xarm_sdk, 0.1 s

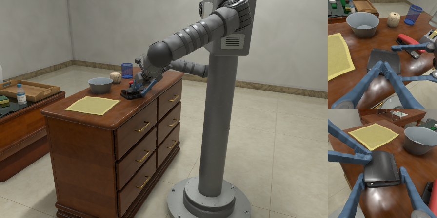R 449 -173 423, 73 32 -60, 51 -84 17, 98. L 466 -114 457, 39 -66 -64, -86 -51 0, 0. Camera 426 1413 956, -8 -92 -38, -100 7 2
right.set_servo_cartesian([448.7, -172.8, 422.7, 164.1, -51.1, 43.5])
right.set_gripper_position(675)
left.set_servo_cartesian([466.0, -114.0, 456.7, 179.9, -49.9, -59.0])
left.set_gripper_position(0)

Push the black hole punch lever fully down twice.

right.set_servo_cartesian([449.7, -172.9, 421.5, 163.0, -50.9, 43.8])
right.set_gripper_position(610)
left.set_servo_cartesian([468.8, -117.8, 468.8, 179.8, -49.4, -58.7])
